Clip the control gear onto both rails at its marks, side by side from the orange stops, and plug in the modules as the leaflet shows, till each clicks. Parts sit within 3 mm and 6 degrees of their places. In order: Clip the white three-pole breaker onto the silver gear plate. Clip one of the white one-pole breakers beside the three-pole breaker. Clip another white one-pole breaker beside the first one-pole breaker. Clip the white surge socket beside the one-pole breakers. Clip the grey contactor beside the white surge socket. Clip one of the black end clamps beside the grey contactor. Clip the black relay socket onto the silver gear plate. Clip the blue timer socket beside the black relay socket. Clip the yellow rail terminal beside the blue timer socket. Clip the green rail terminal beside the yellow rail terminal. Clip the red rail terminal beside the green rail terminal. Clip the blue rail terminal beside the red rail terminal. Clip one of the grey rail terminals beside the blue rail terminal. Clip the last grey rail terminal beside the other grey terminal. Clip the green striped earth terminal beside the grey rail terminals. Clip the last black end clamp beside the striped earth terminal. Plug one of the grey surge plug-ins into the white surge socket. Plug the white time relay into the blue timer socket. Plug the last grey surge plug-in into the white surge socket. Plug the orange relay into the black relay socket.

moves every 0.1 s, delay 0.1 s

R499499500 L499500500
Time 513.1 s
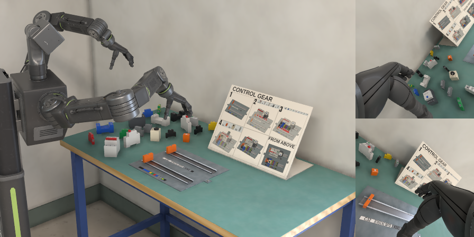C521 R498692763500600500590500544081t513490603i518589604m503590605r489590602l476588586e453653681 L436662842500600500410500456081t513510603i518411604m503410605r489410602l476412586e349620869

R499500500
hold
Re501496500 Le502495501
Re501493500 Le502492502
Re502490500 L498500500e502488503
Re502489500 Le503487504
Re502487500 Le504484504
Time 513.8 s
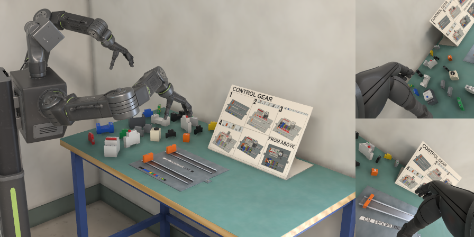C521 R498693763500600500590500544081t513490603i518589604m503590605r489590602l476588586e453650681 L436662842500600500410500456081t513510603i518411604m503410605r489410602l476412586e349617870

R499500500e502485500 Le505482504
Re503484500 Le506480504
Re503483501 Le506479504
Re503482501 Le507479504
Re503482501 Le508479504
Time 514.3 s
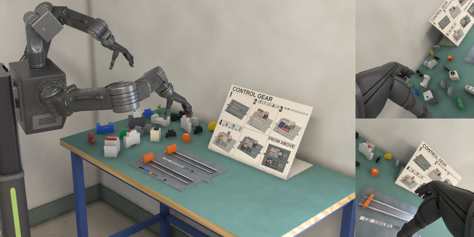C521 R498693763500600500590500544081t513490603i518589604m503590605r489590602l476588586e454644680 L436663842500600500410500456081t513510603i518411604m503410605r489410602l476412586e351609872

Re503482502 Le508479504
Re503482502 Le509479504
Re503482502 Le510479504
Re503481503 Le510479504
Re503482503 Le510479503
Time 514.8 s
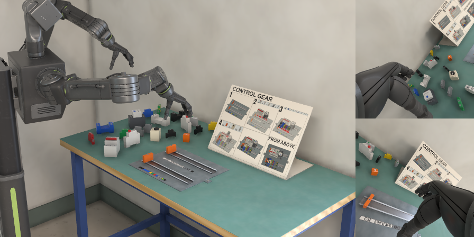C521 R498693764500600500590500544081t513490603i518589604m503590605r489590602l476588586e455636681 L436663842500600500410500456081t513510603i518411604m503410605r489410602l476412586e354600873

Re503483503 Le510482503
R498498499e503486503 L499499500e509484503
Re502489503 Le508488502
Re502491502 Le506490502
R499499500
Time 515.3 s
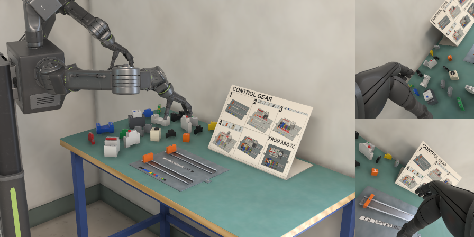C521 R498693763500600500590500544081t513490603i518589604m503590605r489590602l476588586e456631682 L436663842500600500410500456081t513510603i518411604m503410605r489410602l476412586e357594874

hold
hold
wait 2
Ri499500500m500493500r500498500
Ri497500500m500474495r500479500l501492504
Ri496500500m501456478r501454487l503466504
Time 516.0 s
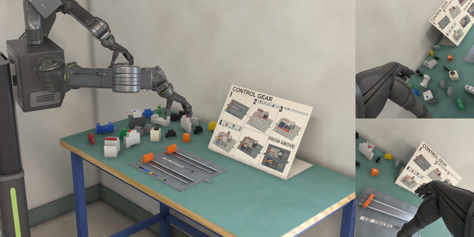C521 R498693763500600500590500544081t513490603i517589604m503585605r489588602l476588586e456630682 L436663842500600500410500456081t513510603i518411604m503410605r489410602l476412586e358593875

Ri496500500m502457461r502451465l506448486
Rm501475464r502468455l505457464
Rm501492480r501491470l503480464
Rm500499493r500499487l500498477
Rm500500498r500500496l500500494
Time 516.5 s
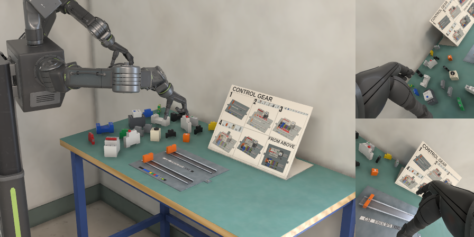C521 R498692763500600500590500544061t513489603i513589604m505537564r491534558l482532556e456630682 L436663842500600500410500456081t513510603i518411604m503410605r489410602l476412586e358593875

R497499500t500503501i500492502l500501497
R492500502500497500500t500508501i500487501
R483502506500493500500t500511501i500486501
R469504512500487500500t500512500i500496500
R454507517500481500500t500505500i500499500
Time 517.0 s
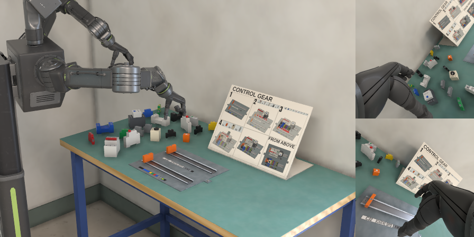C521 R495693765500600500588500548045t513499605i513575605m505537563r491534556l482533551e456630682 L436663842500600500410500456081t513510603i518411604m503410605r489410602l476412586e358593875

R439509523500475500500t500513500i501485499m500500499r500500499l501500499
R429511527500471500500t500503500i500498500m501500500r500500499e505502509
R424512529500468500500t500512500i500491500m500500499l500500499e508501514
R422513530500467501500t500497500i500506500m500500501r500500501l500499500
R421513530500466501500i500504500r500500501
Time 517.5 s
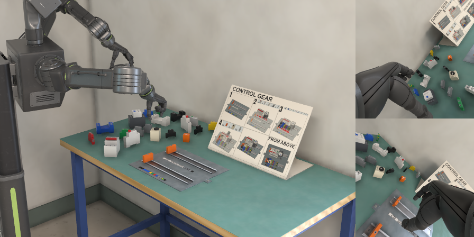C521 R471697774501600499565500576028t513511605i513567606m505537562r492534555l482533550e458631685 L436662842500600500410500456081t513510603i518411604m503410605r489410602l476412586e358592875

R421513530500467501500
R421513530501467501500
R424516529501468501500e516509546
R432524525501471501500e514517547
R444533520500476501500
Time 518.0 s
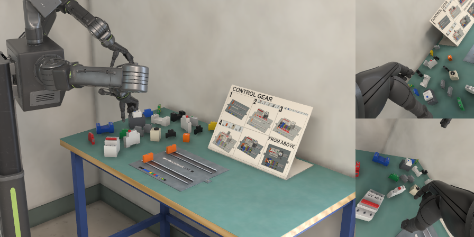C521 R441703786501600500526500597036t513506605i513572606m505537563r492534556l482532550e464635701 L436663842500600500410500456081t513510603i518411604m503410605r489410602l476412586e358593875

R461543514500484501500 L499498499
R476547508500490500500
R488542503
R494531500501498500500
R497518499e497519498
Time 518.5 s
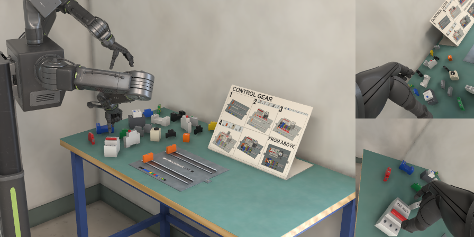C521 R428720791500600500507500600037t513506605i513572606m505537563r492534556l482532550e465648710 L436662842500600500410500456081t513510603i518411604m503410605r489410602l476412586e358592875

hold
hold
hold
hold
hold
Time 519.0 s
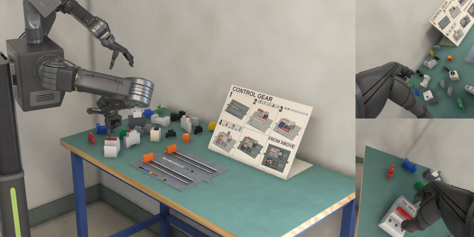C521 R428722791500600500507500600037t513506605i513572606m505537563r492534556l482532550e465651709 L436662842500600500410500456081t513510603i518411604m503410605r489410602l476412586e358592875

hold
hold
R498499499
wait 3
R500504500
R500508500
R500515500
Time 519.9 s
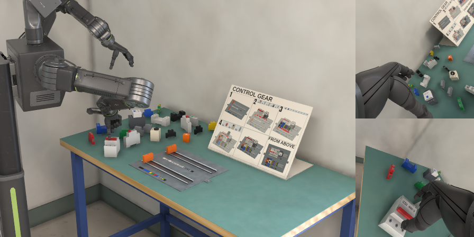C521 R428724791500600500507500600037t513506605i513572606m505537563r492534556l482532550e465652709 L436662842500600500410500456081t513510603i518411604m503410605r489410602l476412586e358592875

R500519500e496517499
R500519500e495520497
R500516500e495519496
R499510499e496513497
R499505499500501500500
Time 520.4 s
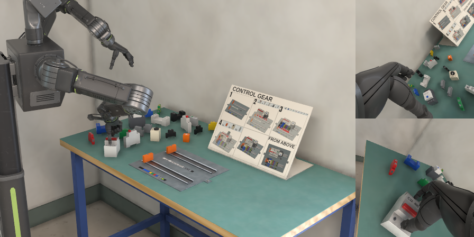C521 R428730792500600500507500600037t513506605i513572606m505537563r492534556l482532550e463658709 L436662842500600500410500456081t513510603i518411604m503410605r489410602l476412586e358593875

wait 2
R499500500500500500500
hold
Rt500505500i500496500
Rt500511500i500490500
Rt500511500i500489500
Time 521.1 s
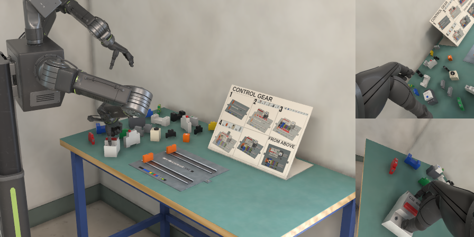C521 R428731792500600500508500600030t513510605i513568606m505537563r492534556l482532550e463659708 L436662842500600500410500456081t513510603i518411604m503410605r489410602l476412586e358593875

R500499499t500502500i500498500m500500499l500501500
R500495499t501509498i501491498m500500498r500500498l500501499
R500489499t501519496i502482496m500500497l501500498
R500477499t501523495i502478495m500500497r500500497l501500498
R503461499500501500500m500500497l501500498
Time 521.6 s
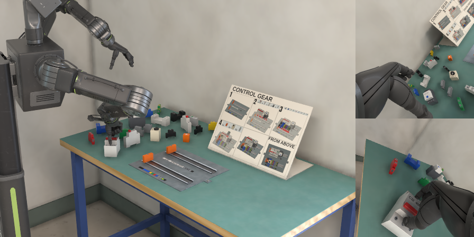C521 R428728791500600500507500600026t513513604i513565605m505537560r492534554l482533548e463657708 L436662842500600500410500456081t513510603i518411604m503410605r489410602l476412586e358593875

R511449498500504500500t502525494i503475494m500500497r500500498l500500498
R524446496500508500500r500500498l500500498
R540454493500513500500m500500497r500500498l500500498
R558467490500518500500
R571481487500521500500i501476493m500500498r500500498l500501498 L499500499
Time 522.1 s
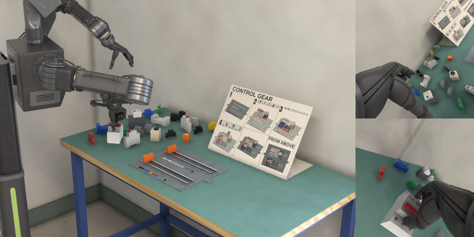C521 R437711790500600500517500599025t513513605i514565606m505537556r492534551l482533546e464644701 L436662842500600500410500456081t513510603i518411604m503410605r489410602l476412586e358593875

R579490486500524500500m500500498r500500498
R582495486500525499500e494491480
R583497486500526499500e496493487
R583499486500526499500t502526494m500501499r500501499l500501499e498495494
R582500485500526499500e500496499
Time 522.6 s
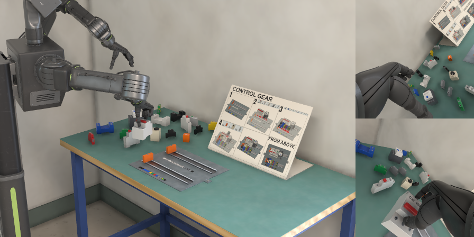C521 R472708784499600500551500586026t513513605i512565605m505537554r492534549l482534544e462639693 L436662842500600500410500456081t513510603i518411604m503410605r489410602l476412586e358592875

R577505486500524499500e502501506
R567515488500521499500e504506512
R551528491500516499500r500501499
R533540493500510499500
R517542496500506498500
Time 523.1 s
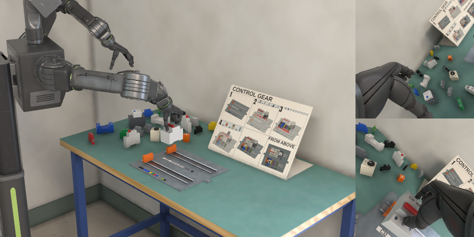C521 R498716780499600500572501569026t513513605i512565605m505538553r492535547l482535543e463642696 L437662842500600500410500456081t513510603i518411604m503410605r489410602l476412586e358593875

R507536498
R501525500
hold
R498505500
hold
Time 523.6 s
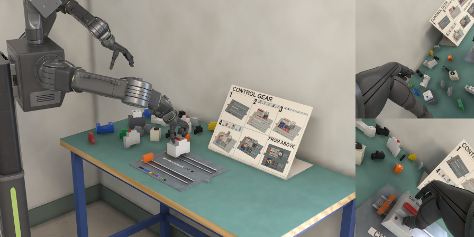C521 R500726780500600500574500567026t513513605i512565605m505538553r492535547l482535543e463648699 L436662842500600500410500456081t513510603i518411604m503410605r489410602l476412586e358593875

hold
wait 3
R498498500
hold
hold
R494499505499499500500
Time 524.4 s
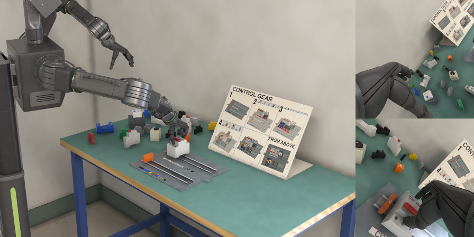C521 R500726780500600500574499567026t513513605i512565605m505538553r492535547l482535543e463648699 L436662842500600500410500456081t513510603i518411604m503410605r489410602l476412586e358593875

R491500508498499500500
R491502508
R494505505499499500500
R497507502
R498509500t501526493r499501499
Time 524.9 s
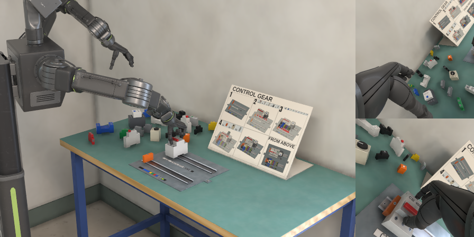C521 R497728782500600499573501568026t513513605i512565605m505538553r492535547l482535543e464649701 L436662842500600500410500456081t513510603i518411604m503410605r489410602l476412586e358593875

R498511500
R498512500
R498511500
R498510499
R499503499
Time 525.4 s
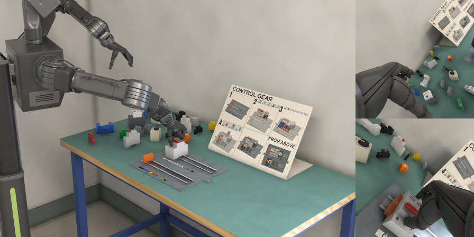C521 R497730782501600499573500568026t511513604i511565605m505538553r491536547l482535543e463651702 L436662841500600500410500456081t513510603i518411604m503410605r489410602l476412586e358593875

R500496499
R499495499
R499495499
hold
hold
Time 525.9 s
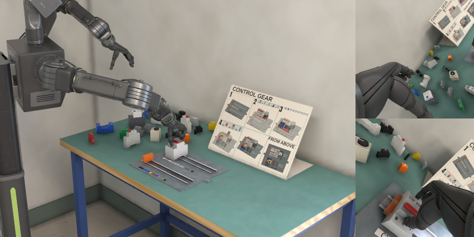C521 R498729782500600499573501568026t512513604i512565605m505538553r491536547l482535543e463650701 L437663842500600500410500456081t513510603i518411604m503410605r489410602l476412586e358593875

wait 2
Rt501513498i502487498
R498496500t500501500i500500501
R496492501t500499500i500501500
R493487503t500499500i500501500
R485478508t500498500i500501500
R477469514t500497500i500502500
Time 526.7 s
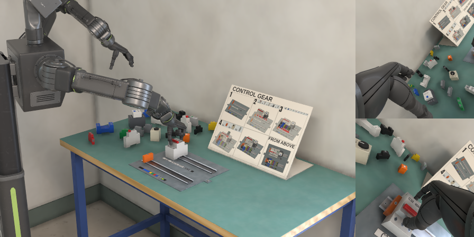C521 R496727782500600499573501568029t512511604i512568605m505538553r491536547l482535543e464649701 L436662842500600500410500456081t513510603i518411604m503410605r489410602l476412586e358593875

R465463522t500493500i500506500m500499503r500499503l500499502
R454463528t500495500i500505500m500500505l501498503e505484514
R445470533500499500500m500500505r500498506l501499504
R440478536m500500505r500500504
R436488539501499501500m500499504r500500503l500500501
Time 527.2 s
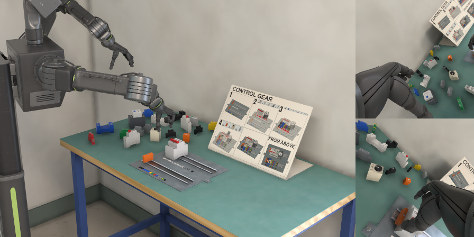C521 R481714792501600499573500569038t512505605i512573606m505537558r491534552l482533546e465644706 L436662842500600500410500456081t513510603i518411604m503410605r489410602l476412586e358593875

R435495540m500499503r500500502l500500501
R435503539l500500501
R439508537t500501500m500500501r500500502
R448517531501499500500l500500501e496511550
R459523524r500500501l500500501e494509544
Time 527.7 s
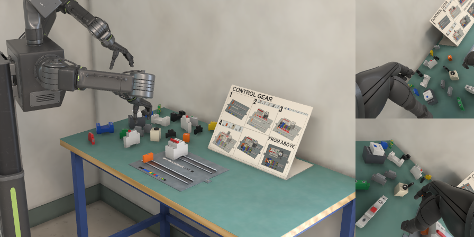C521 R454714809500600500572500569037t512505605i512573606m505536562r491534555l482533548e466649726 L436662842500600500410500456081t513510603i518411604m503410605r489410602l476412586e358593875

R474525514r500499501l500500501
R485522507
hold
R497507500l501500501
hold
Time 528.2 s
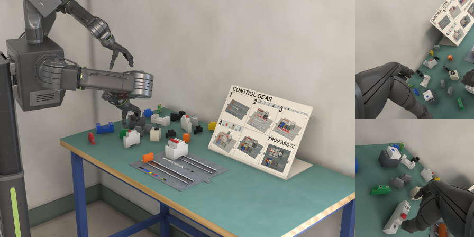C521 R447722814500600500572500569037t512506605i512573606m505536562r491533556l482533549e464652734 L436662842500600500410500456081t513510603i518411604m503410605r489410602l476412586e358592875

hold
Rl500499500
R500499499
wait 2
R501499498
hold
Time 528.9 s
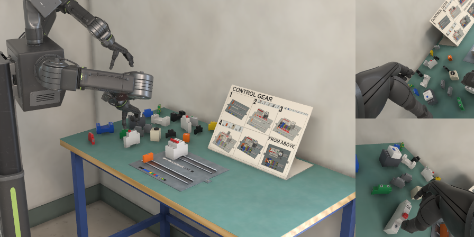C521 R447722813500600500572500570037t512506605i512573606m505536562r491533556l482532550e464652733 L436662842500600500410500456081t513510603i518411604m503410605r489410602l476412586e358592875

hold
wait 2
R500503499
R500508499
R499515499
R499520499
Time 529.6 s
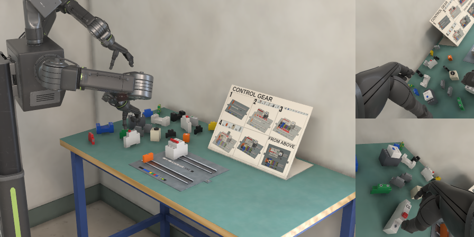C521 R448723813500600500572500570037t512506605i512573606m505536562r491533556l482532550e464653733 L436662842500600500410500456081t513510603i518411604m503410605r489410602l476412586e358592875

R499520498
R499517498
R499510499
R499505499
hold
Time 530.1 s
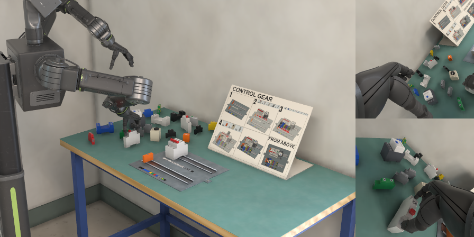C521 R448730813500600500572500570037t512506605i512573606m505536562r491533556l482532550e463657734 L436662842500600500410500456081t513510603i518411604m503410605r489410602l476412586e358592875

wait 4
R499500499
hold
hold
Rt500505500i500496500
R499500499t500511500i500490500
Rt500511500i500490500
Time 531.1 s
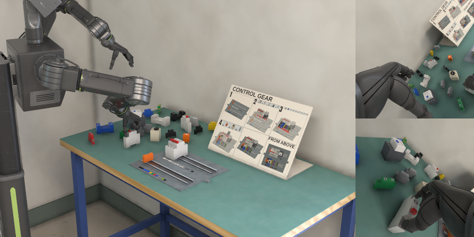C521 R448731813500600500572500570030t512510605i512569606m505536562r491533556l482532550e463657734 L436662842500600500410500456081t513510603i518411604m503410605r489410602l476412586e358592875

R499498499t500501500i500499500
R500493499t501507499i502493499m500500499r500501499
R502485497t501515497i502485497m500500497r500500497l501500498
R508472493t501520496i502480496
R515460488m500500497l501500498
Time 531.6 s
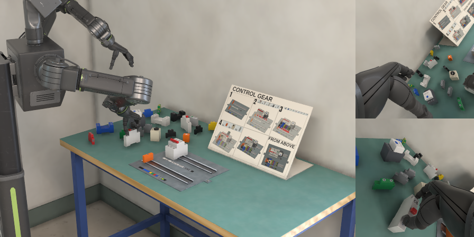C521 R449726812500600500572500569025t513513604i512565605m505537559r491533553l483532548e464655733 L436663842500600500410500456081t513510603i518411604m503410605r489410602l476412586e358592875

R525448481t502522495i503478495m500500497r500500498l501500498
R533441476499501500500i503478495r500500498
R540438471m500500497r500500498l500500498
R544438469
R547445466m500500498r500500498l500500498
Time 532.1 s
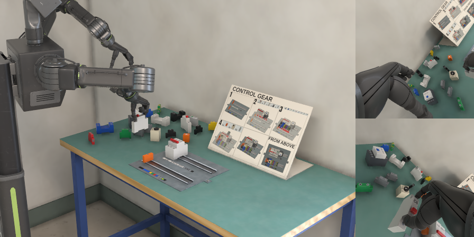C521 R462705803500600500573500569025t513514604i514566605m505537555r492533551l482533546e467639718 L436662842500600500410500456081t513510603i518411604m503410605r489410602l476412586e358592875

R551453463
R556467459500501500500m500501498r500501498l500501498
R560479457
R563492455
R563504455500501499500r500501499l500501499e490500468
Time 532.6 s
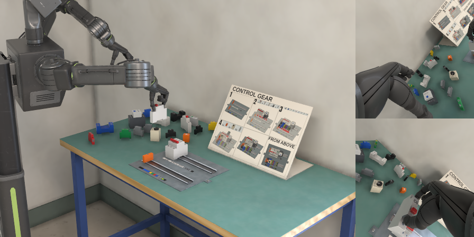C521 R484692788499600500573501568026t513514604i514566605m505538553r492534549l482533543e463632698 L436662842500600500410500456081t513510603i518411604m503410605r489410602l476412586e358592875

R559518458500502499500
R551531463
R538548472
R526560481t503522495r500501499l500501500
R514566489
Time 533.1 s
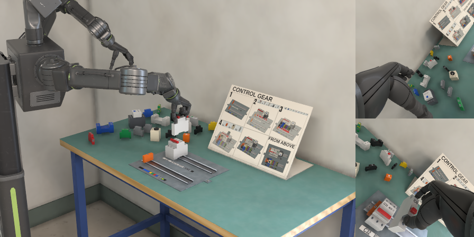C521 R505709774500600500574500567026t513514604i514566605m505538553r492535548l482535543e461637692 L436662842500600500410500456081t513510603i518411604m503410605r489410602l476412586e358593875

R505563495
R499551498
R497536499
R497520500
hold
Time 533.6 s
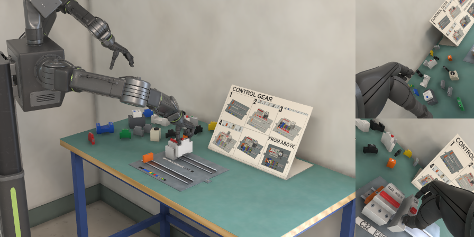C521 R506726773500600500574500567026t514514604i513566605m505538553r492536547l482535543e462647695 L436662842500600500410500456081t513510603i518411604m503410605r489410602l476412586e358593875

hold
hold
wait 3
R498499501
hold
R498499501
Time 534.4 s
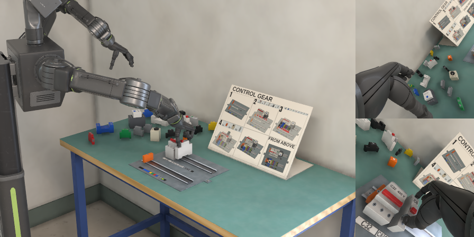C521 R505726773500600500574500567026t514514604i513566605m505538553r492536547l482535543e462647695 L436662842500600500410500456081t513510603i518411604m503410605r489410602l476412586e358593875

hold
hold
R495500503
R492502506
R493504506
R495506504
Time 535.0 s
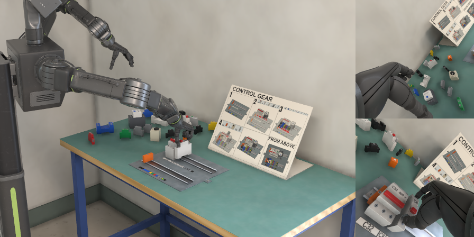C521 R504727774500600500574500567026t514514604i513566605m505538553r492536547l482535543e462648696 L436662842500600500410500456081t513510603i518411604m503410605r489410602l476412586e358593875

R497508502
R498510500
R498512500
R498513500
R498512500
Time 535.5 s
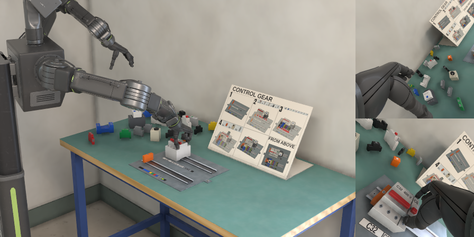C521 R504729775500600500574500567026t513514604i513565605m505538553r492536547l482535543e462650697 L436662841500600500410500456081t513510603i518411604m503410605r489410602l476412586e358593875

R499511499t501522495
R499504499
R500498499
R500496499
R499496499
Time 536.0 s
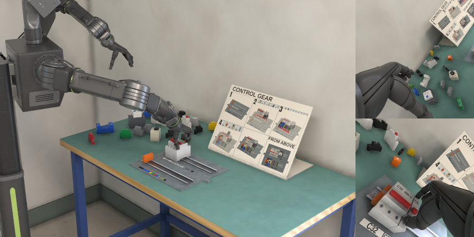C521 R504730775500600500574500567026t512514604i513565605m505538553r492536547l482535543e462650697 L436663842500600500410500456081t513510603i518411604m503410605r489410602l476412586e358593875

hold
hold
hold
Rt501517497i501484497
R499496499t500506499i500494499
R499491499t500499500i500501500
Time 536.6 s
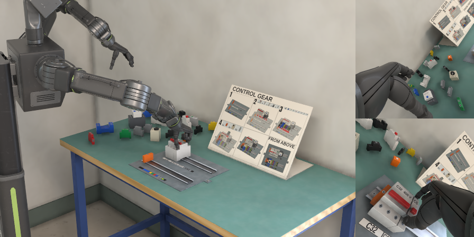C521 R504729775500600500574500567026t513513604i513566605m505538553r492536547l482535543e462649697 L436662842500600500410500456081t513510603i518411604m503410605r489410602l476412586e358593875

R498484499t500499500
R497471496500499500500t500498500i500501500e500482493
R494461491t500498500i500502500e498477487
R490454480500497500500t500494500i500505500m500499502r500500501l500500501
R484455469500496500500t500494500i500505500m500500505r500498503l501498503
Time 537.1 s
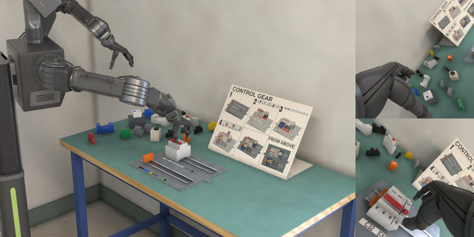C521 R502716771501600500573500568033t513508605i513571605m505537554r492535548l482535543e461643692 L436662842500600500410500456081t513510603i518411604m503410605r489410602l476412586e358592875

R478464454500494500500t500496500m500500505r500499505l500499503
R472475443500493501500m500500505r500499503l501498503
R468486435500492501500m500500504l500499504
R466494432500492501500m500499503r500500502
R467498435499492501500m500500502
